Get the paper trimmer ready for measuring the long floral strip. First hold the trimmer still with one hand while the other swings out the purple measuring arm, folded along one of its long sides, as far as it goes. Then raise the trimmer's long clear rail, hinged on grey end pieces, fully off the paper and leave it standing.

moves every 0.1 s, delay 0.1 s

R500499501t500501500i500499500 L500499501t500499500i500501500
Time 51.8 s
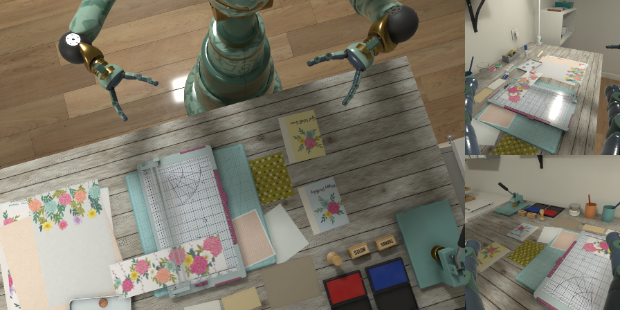C583 R451686298577507437437501423083t500451596i500549597e439691384 L546664301423507437437504578083t500550596i500451597e575701376

R502498497502501501500t500509500i500488500 L496501496502499499500t500490500i500512500
R504497492505503503500t500512500 L490503488505498496500t500488500
R507496485509505506500t500511500i500489500 L481505481508496494500t500489500i500511500
R509494479512507508500t500508499i500490499 L474506476511495492500t500492499i500510499
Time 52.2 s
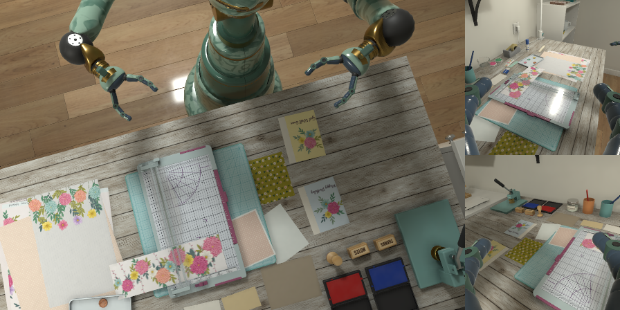C583 R452686296575513435434503425067t500460597i500538597e437690384 L543665297424513436436502576067t500540597i500461597e576701373

R509494476513508509500t500507500i500491500 L469506475513494490500t500494500i500511500
R509495474513508509500i500496500 L468506476513493490500t500495500i500511500e488497457
R509497472513508509500t500505500i500497500 L469507477513493490500t500495500i500512500e481496457
R509498471514508509500t500507500i500481497 L470508476513493490500t500494500i500512500
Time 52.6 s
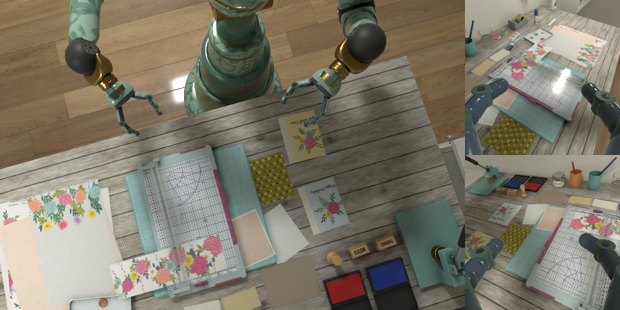C583 R456684284564536432426507434051t500468597i500530597e424686376 L530669286434536434429497570048t500532597i500473597e574700357

R510497473514508508500t500500499i500498500 L471509474513493490500t500493500i500512500
R513496476514508508500t500501500 L471510474513494490500t500492500i500505500
R515497479514508509500t500499500 L471512475513494491500t500490500i500505500
R515499481514508509500 L471513475513494491500t500488500i500504500
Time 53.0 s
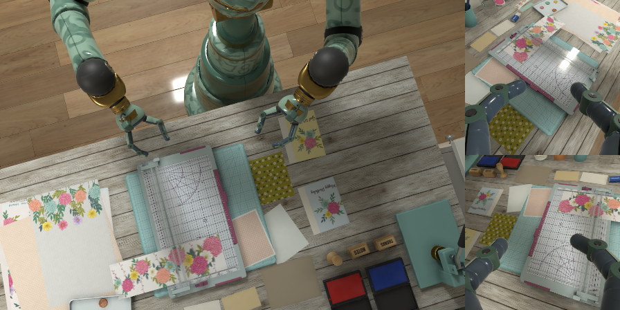C583 R461684272550558436418510444044t500471596i500526597e413681356 L517674274447558438422495562029t500524597i500484597e564695339

R514502481513508509500 L472514476513494490500t500494499i500511497
R513505479513508509500 L473515476513494490500t500482492i500529484
R510509479514509509500 L474517476513493491500t500492497i500511496
R508513480514509509500 L476520476513493491500t500483492i500518488
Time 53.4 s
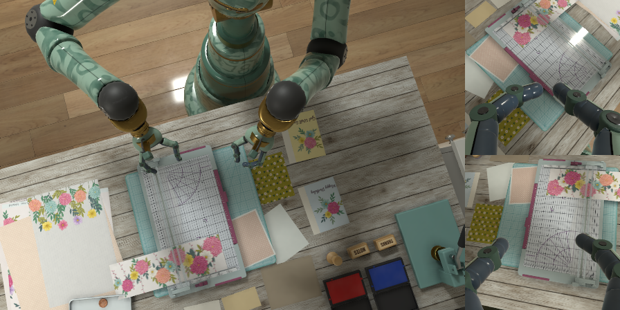C583 R466686263533576444410508457046t500471596i500528597e410672333 L504681263463576447416496553000t500509593i500501591e553688326

R508516483514508509500 L478524478513494490500t500504503i500486506
R508519486514507509500 L480528481513494490500e478473481
R507518490511506508500 L486526486511495492500e486474483
R505514494508505506500 L494520491508496494500e490479488
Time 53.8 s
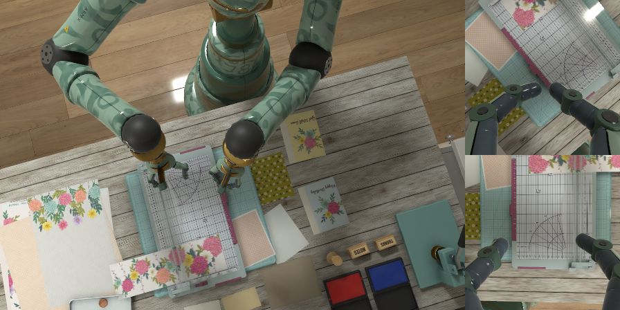C583 R469694255516590459405502469046t500471596i500528597e418673317 L495693253479590461410499545008t500511596i500492595e541678318

R503508499505503503500 L498512497504497497500e494488494
L499504501501499499500e498494497
hold
R501499501
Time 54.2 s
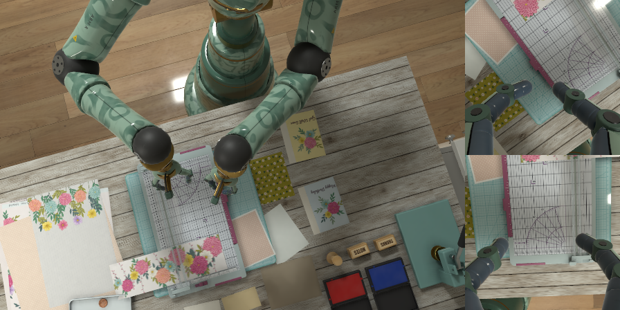C583 R470698254511593464404500473046t500471596i500528597e422675313 L494697251485593466409500542013t500512596i500488597e539672315

hold
hold
hold
R501498503 L502499502
hold
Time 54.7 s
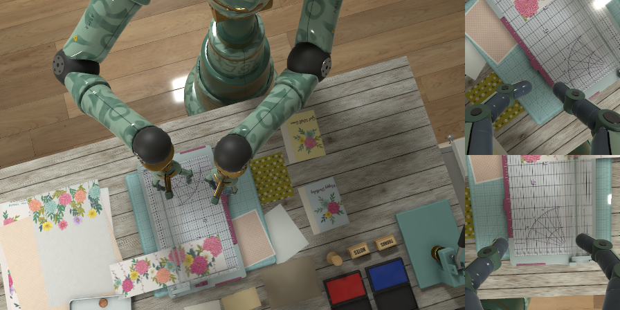C583 R470697254511593464404501473046t500471596i500528597e422675313 L494697251484593466409500542014t500512596i500488597e539672314

L501498502
hold
hold
L501500502
R501502502e503506499 L501503502e495504501
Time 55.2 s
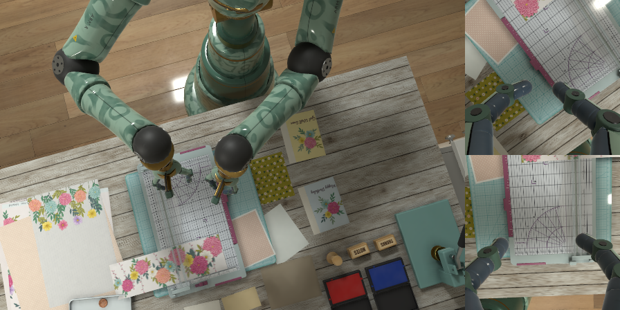C583 R470697254511593464404501473046t500471596i500528597e422675313 L494697251484593466409500542014t500512596i500488597e539673314

R501508502500500501500e504514499 L501508502e493512502
R500514501e504521499 L501514502e492519502
R501519501e504525500 L501519501e492523502
R501524501e504527501 L500524501e493524502
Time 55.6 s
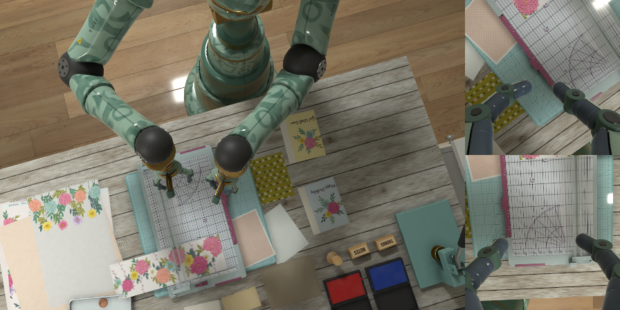C583 R470701254510593464404500473046t500471596i500528597e423680313 L494701251484593466409500542014t500512596i500488597e537678316

R500525501500500500500e504527501 L501525502500500500500e494524502
R500521502e503525500 L501521502e495523501
R501519502e503524499 L501519502e495522500
R501519501e503524499 L501519501e495522500
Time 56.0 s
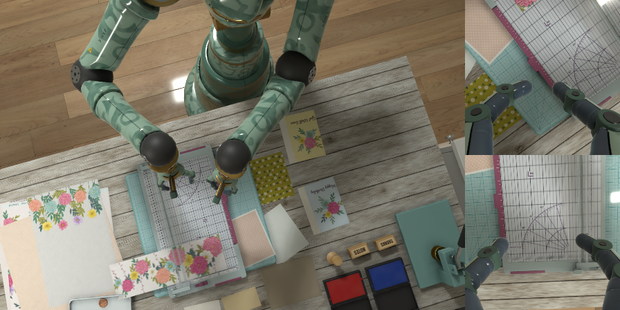C583 R470712255510593464404500473046t500471596i500528597e425692314 L494712251484593466409500542014t500512596i500488597e535689317

R501520501e503524499 L501520502e496522500
R501519501e503523499 L501519502e496521500
R500517501e502522499 L501517501e496520499
R500518502e502523499 L500518501e496520499
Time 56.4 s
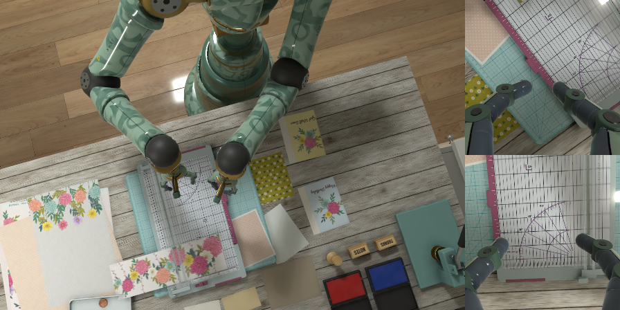C583 R470721254510593464404500473046t500471596i500528597e426702314 L494721251484593466409500542014t500512596i500488597e534700317

R501519502e503524499 L500519502e496521500
R501518501e503523499 L501519502e496521500
R501518501e503522498 L501518502e497520499
R501519501e503523499 L501518501e498520499
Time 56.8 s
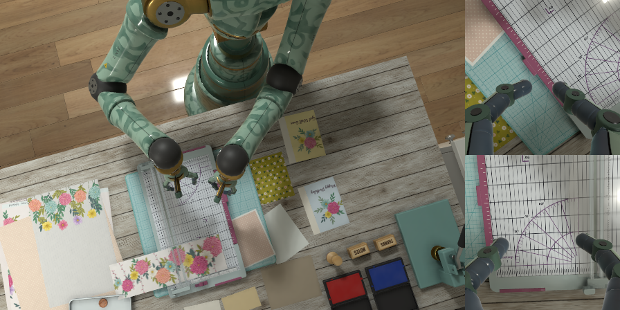C583 R470729254510593464404500473046t500471596i500528597e426712314 L494729251484593466409500542014t500512596i500488597e532709318

R500518501e503523499 L501518501e499520498
R500518502e503524499 L501518502e499520498
R501517502e504524499 L501517502e499520498
R501514501e504523497 L500514501e499518497
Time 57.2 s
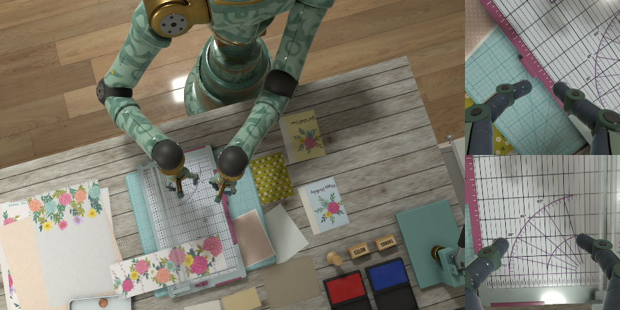C583 R470738255510593464404500473046t500471596i500528597e427722314 L494738251484593466409500542014t500512596i500488597e532719317

R500508501e505520496 L500508501e500514496
Re505512498
hold
hold
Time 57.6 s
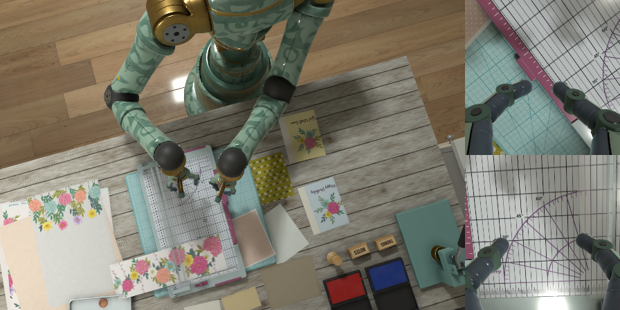C583 R470742254510593464404500473046t500471596i500528597e429730313 L494742251484593466409500542014t500512596i500488597e532725316

hold
hold
R501500501
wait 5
R506509496 L503509497t500495500i500505500e505499497
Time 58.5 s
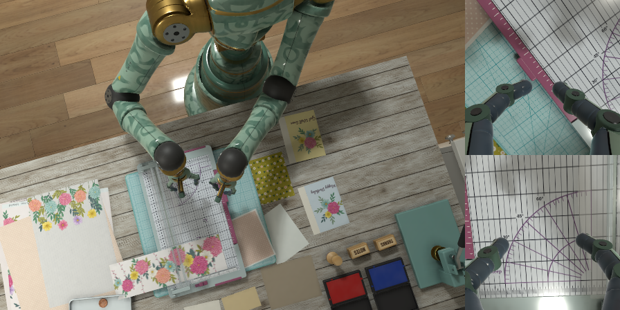C583 R470742255510593464404500473046t500471596i500528597e429730313 L494742251484593466409500542014t500512596i500488597e532725316

R511520491 L505519493500499500500e509498496
R510525492 L505524493e509499497
R506526496499500500500 L503524497t500495500i500505500e508500498
R503521499 L501517499t500495500i500505500e506499498
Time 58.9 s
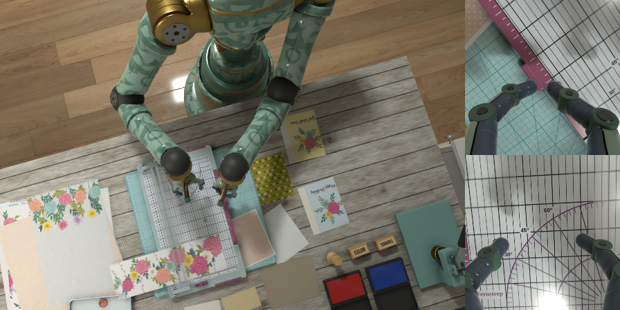C583 R473749251510593464404500473046t500471596i500528597e432733313 L495749249485593466409500541005t500508596i500492597e535725316

R501513500 L500509499i500505500e503497497
R501506500 L500505500t500499499i500502499e502497497
L502505500500499500500t500489494i500517490e503498498
L505504501t500477483i500532472
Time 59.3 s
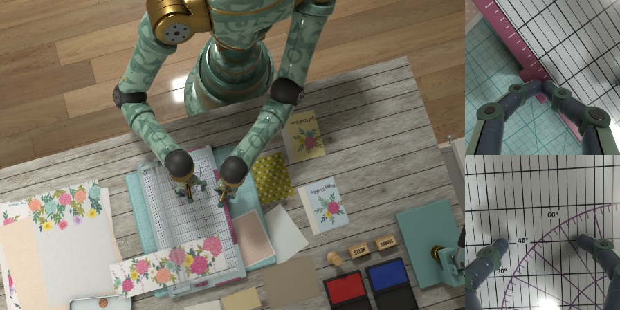C583 R474755251510592463404500473046t500471596i500528596e433734315 L495755248485593466409500541000t500504596i500495597e537725315

L510503503t500470469i500536451
L515502504t500470467i500536447
L518502504t500471468
L518502503t500474473i500536447
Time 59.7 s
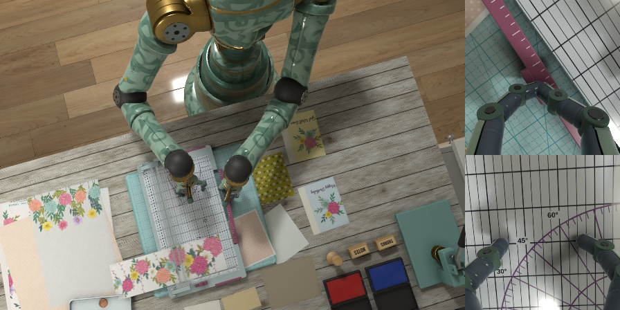C583 R474755251510592463404500473046t500471596i500528596e433734314 L499755249485593465408500540000t500498592i500496596e540726315

L516501503t500475475i500536450
R500504501 L509497505i500536451
Rt500501501 L499493509t500475474i500536449
L486491519500502500500t500475473i500536447
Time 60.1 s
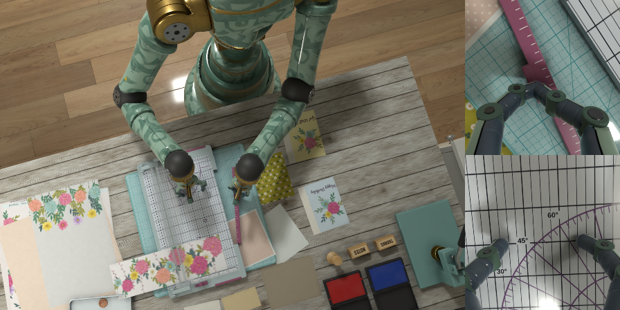C583 R474755251510592463404500473046t500471596i500528596e433734315 L505755250485593466408500540000t500498592i500496596e544729317

Ri500500502 L477494529500504500500t500476476i500536452
L482501530t500481483i500533465
Ri500501502 L491506524t500487489i500528476
R501505501 L500508514t500493495i500519487
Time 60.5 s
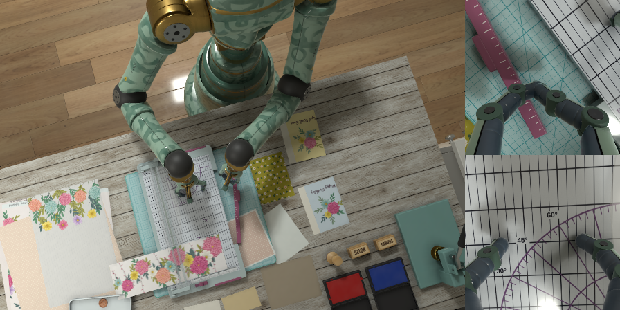C583 R473755251510592463404500473046t500471597i500528597e433734315 L498753260484593466410500543000t500498592i500496596e542733321

L508509505499498501500t500501499i500509496e509505505
Ri500501501 L517505501498496501500t500504501i500503499
L526502502498494501500i500503499
L535500501497492502500t500501500
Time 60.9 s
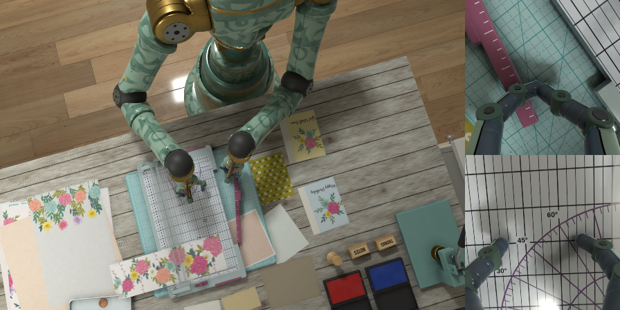C583 R474755251510592463404500473046t500471597i500528597e433734315 L501756263484592465409500541000t500502593i500496596e546736324

L541499499495490502500t500505501i500499502
Rt500502500i500501501 L543500496495489501500
L543500493495489501500t500505501
Ri500501501 L542500489494489501500t500503501i500501500
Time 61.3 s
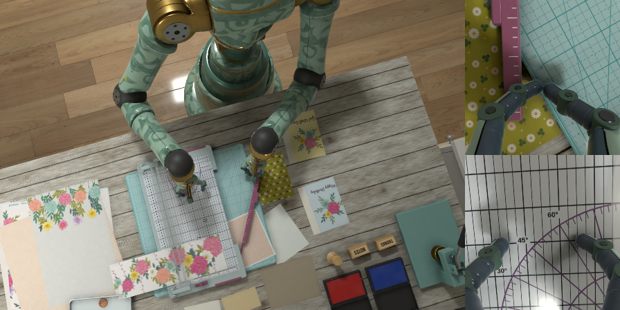C583 R474755251510592463404500473046t500471597i500528597e433734315 L517757263488589457404500527001t500507594i500495598e556740330

L541499486494489501500t500502501
Rt500501500 L539500483494489501500t500505501i500503499
L538500480494490501500t500489494i500524483
L536500476495491500500t500476482i500535460
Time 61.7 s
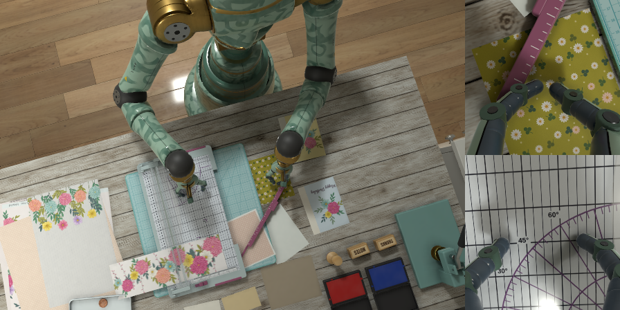C583 R474755251510592463404500473046t500472596i500529597e433734315 L536757256494585448401500511004t500511595i500496598e563741333

L534499473495491500500t500470472i500532446
L531499470494492500500t500475480i500529461
L529500468494494500500t500481486i500523475
L526500466494495499500t500488492i500515487
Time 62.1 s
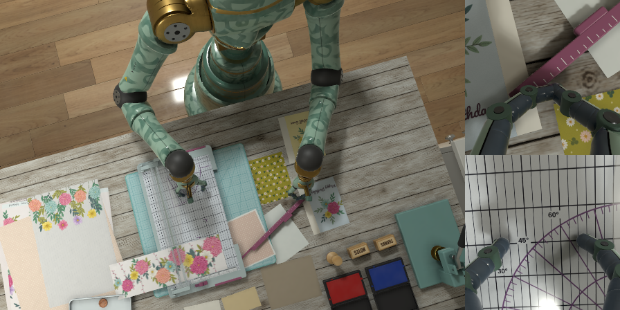C583 R474755251510592463404499473046t500472596i500529597e433734315 L551757244501581441400500498000t500509594i500505592e566737329

L522499465494496499500t500496497i500506496
L518499467495497500500t500504501i500496503
L514499472495497500500i500496502
L509499478
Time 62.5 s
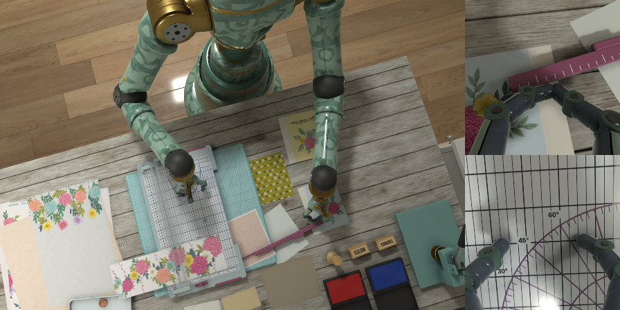C583 R474755251510592463404499473046t500472596i500529597e433734315 L561757229505576435400500491000t500511593i500503593e565729320

Ri500500501 L505499485498499499500t500494497i500508494
L502499493t500479487i500525474
Lt500471474i500530453
Lt500474477i500528459
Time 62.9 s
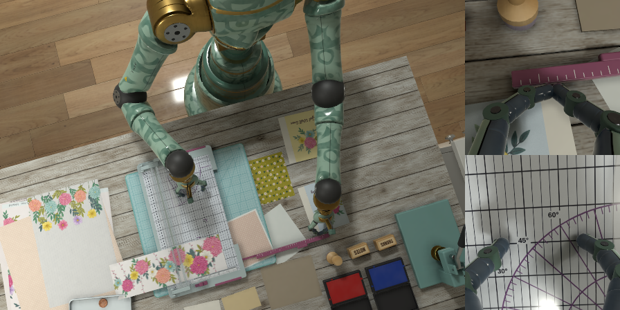C583 R474755251510592463404499473046t500471596i500529597e433734315 L564757222507573432401500489000t500510593i500504592e562723314

Lt500479485i500523474
Lt500486491i500517484
Lt500493497i500509494
Lt500502500i500499501
L500500500t500505502i500494504
hold
L499499501
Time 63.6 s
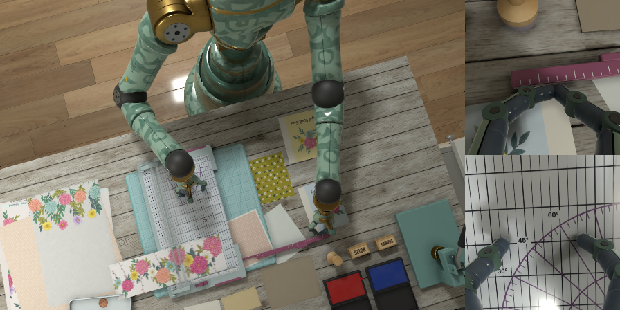C583 R474755251510592463404499473046t500471596i500529597e433734315 L564757221507573432401500489000t500512593i500503592e562723314

Lt500486493i500516487
Lt500473480i500528465
Rt500500501 Lt500471473i500528453
Lt500478482i500524469
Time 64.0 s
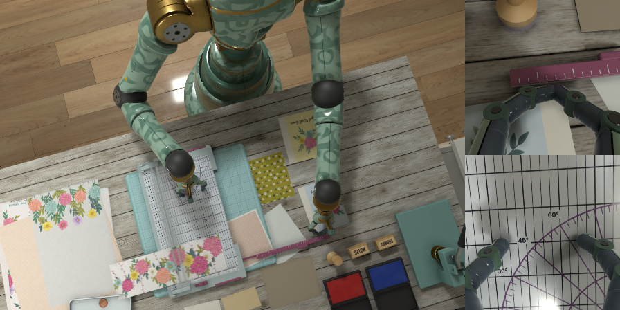C583 R474755251510592463404500473046t500471596i500529597e433734315 L564757221507573432401500489000t500510592i500505591e562723314

Lt500484489i500519481
Lt500492495i500511491
Lt500499499i500502499
Ri500500501 Lt500506503i500493505
Lt500505502
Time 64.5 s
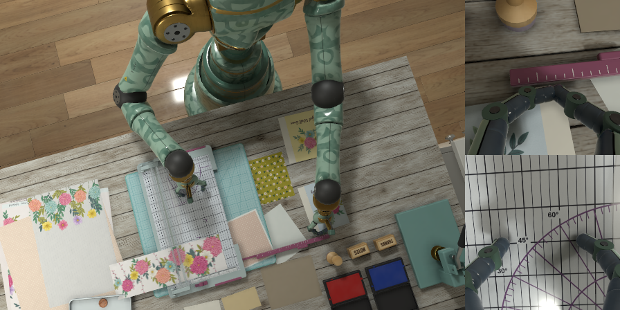C583 R474755251510592463404500473046t500471597i500528597e433734315 L564757221507573432401500489000t500511592i500504591e562723314

hold
Lt500485492i500518484
Lt500472479i500529462
Rt500500499 Lt500471474i500528453
